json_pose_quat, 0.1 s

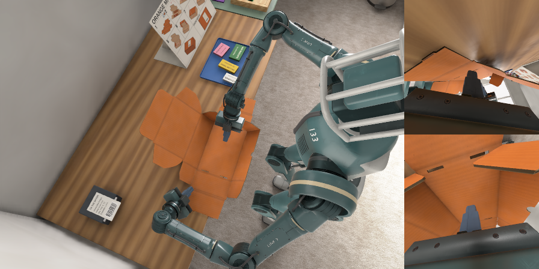R 404 25 58, 0 41 -91, -100 0 0, 0. L 465 287 42, -13 -77 -63, 75 -49 44, 0. Base. Camera 266 474 1171, 20 -35 -91, -93 -37 -6
{"right": {"position": [0.404, 0.025, 0.058], "rotation": [0.151, -0.691, 0.691, 0.149], "gripper": 0.000}, "left": {"position": [0.465, 0.287, 0.042], "rotation": [0.364, 0.832, 0.349, -0.232], "gripper": 0.000}, "base": [0.000, 0.000, 0.000]}

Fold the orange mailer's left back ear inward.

{"right": {"position": [0.403, 0.033, 0.027], "rotation": [0.154, -0.690, 0.691, 0.150]}, "left": {"position": [0.498, 0.293, 0.033], "rotation": [0.370, 0.797, 0.386, -0.281]}}
